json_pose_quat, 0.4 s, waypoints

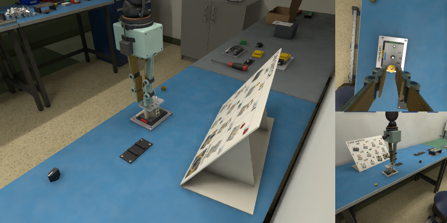R 697 391 112, 0 0 -100, 86 -51 0, 25. Base. Camera 865 -277 553, -10 80 -59, 99 12 -1
{"arm": {"position": [0.697, 0.391, 0.112], "rotation": [0.001, 0.870, 0.493, 0.002], "gripper": 0.025}, "base": [0.000, 0.000, 0.000]}

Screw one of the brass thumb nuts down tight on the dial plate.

{"arm": {"position": [0.702, 0.390, 0.113], "rotation": [-0.001, 0.674, 0.739, 0.002]}}
